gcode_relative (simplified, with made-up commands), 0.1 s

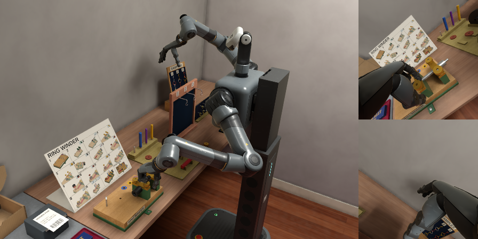R 502 -68 431, 0 0 -100, 100 0 0, 96, tips 17 -13 122, 29 106 123, 6 107 125, -18 107 121. L 192 557 128, 2 -1 -100, -100 3 -2, 20, tips 16 -23 124, 26 -77 126, 6 -44 75, -13 -41 66. Base. Camera -503 1527 1069, 44 -76 -47, -85 -52 4

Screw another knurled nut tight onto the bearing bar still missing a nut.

T2 G91 G1 X-6.3 Y2.7 Z0.1 A0.2 B-0.1 C0.9 S6.1
T2 M100 (index) 0.1 1.1 -0.9
